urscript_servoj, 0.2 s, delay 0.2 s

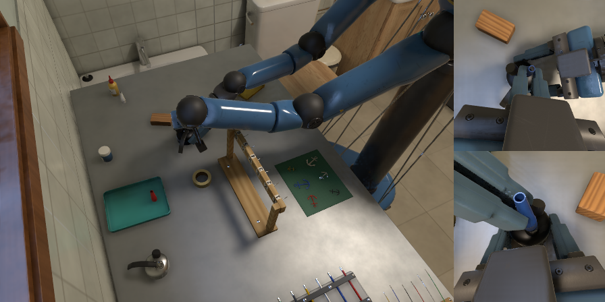R joints -34 44 50 1 -39 -2, 727 222 20, 67 47 -58, 57 -82 0, 59. L joints 13 52 56 37 -102 -78, 722 228 84, 16 -56 -81, -96 -26 -1, 10. Torso joints 614. Base. Camera 601 886 831, 0 -59 -81, -100 -2 2
servoj([-0.5901, 0.7743, 0.8640, 0.0247, -0.6814, -0.0265]) # right
rq_move(95) # right
servoj([0.2247, 0.9053, 0.9766, 0.6442, -1.7884, -1.3600]) # left
rq_move(227) # left
set_torso([0.614])
set_base([0.000, 0.000, 0.0000])

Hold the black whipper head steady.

servoj([-0.5910, 0.7749, 0.8632, 0.0241, -0.6810, -0.0253]) # right
rq_move(122) # right
servoj([0.2251, 0.9052, 0.9774, 0.6443, -1.7896, -1.3594]) # left
rq_move(194) # left
set_base([0.000, 0.000, 0.0002])
